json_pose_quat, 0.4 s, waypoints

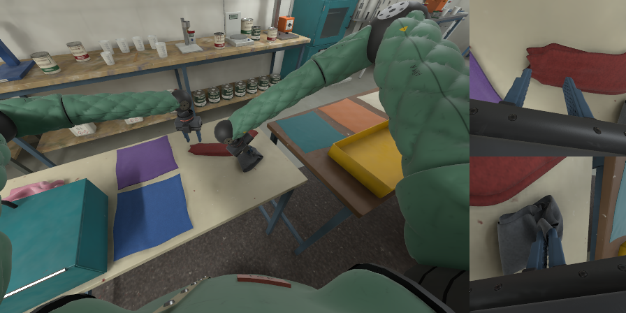R 667 -120 60, 29 -51 -81, 41 -70 58, 5. L 758 144 68, 0 -7 -100, -13 -99 7, 49. Base. Head -5 48. Camera 136 -6 621, 66 -6 -75, -9 -100 0
{"right": {"position": [0.667, -0.120, 0.060], "rotation": [0.297, 0.919, 0.248, 0.079], "gripper": 0.005}, "left": {"position": [0.758, 0.144, 0.068], "rotation": [0.035, 0.997, -0.067, 0.002], "gripper": 0.049}, "base": [0.000, 0.000, 0.000], "head": [-0.086, 0.838]}

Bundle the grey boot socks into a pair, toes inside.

{"right": {"position": [0.664, -0.117, 0.056], "rotation": [0.298, 0.918, 0.248, 0.080], "gripper": 0.000}}
